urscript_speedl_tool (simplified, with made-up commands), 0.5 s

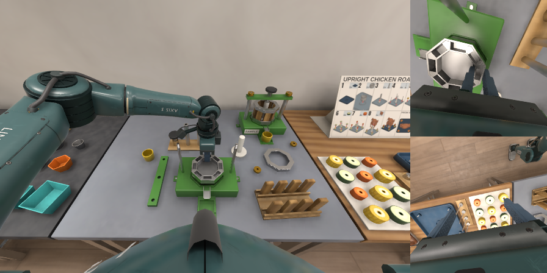R 669 263 85, 0 100 0, -100 0 0, 110. L 8 435 358, 1 100 1, 1 -1 100, 19. Base. Head 0 43. Camera 527, 0 68 73, 100 0 0

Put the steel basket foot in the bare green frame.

right: speedl(in_tool([0.000, 0.000, 0.000, 0.00, 0.00, 0.00]), a=5)
right: rq_move(0)
left: speedl(in_tool([0.004, 0.004, 0.008, 0.01, 0.00, 0.00]), a=5)
left: rq_move(254)
set_base([0.000, 0.000, 0.000])
set_head([0.00, 0.00])
